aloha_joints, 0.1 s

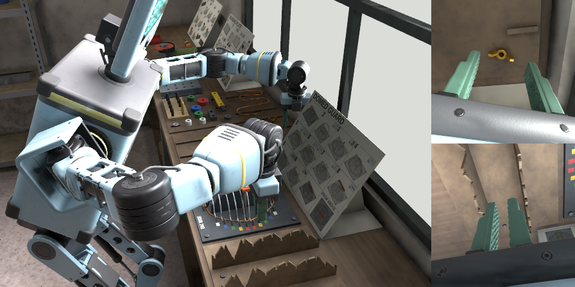R joints 139 49 -106 107 104 -87 39, 485 -245 196, 0 0 -100, -30 95 0, 13. L joints 111 44 -86 61 87 -88 -75, 623 398 80, -1 -1 -100, 100 -2 -1, 54. Torso joints 405. Base. Camera 464 -1029 868, -8 85 -52, 100 8 -4
[1.934, 0.763, -1.509, 1.060, 1.523, -1.537, -1.300, 0.49, 2.428, 0.853, -1.846, 1.876, 1.814, -1.518, 0.673, 0.12, 0.405, 0.000, 0.000, 0.000]

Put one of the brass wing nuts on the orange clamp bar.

[1.905, 0.763, -1.507, 1.058, 1.510, -1.505, -1.300, 0.49, 2.428, 0.853, -1.846, 1.876, 1.815, -1.518, 0.673, 0.12, 0.405, 0.000, 0.000, 0.000]
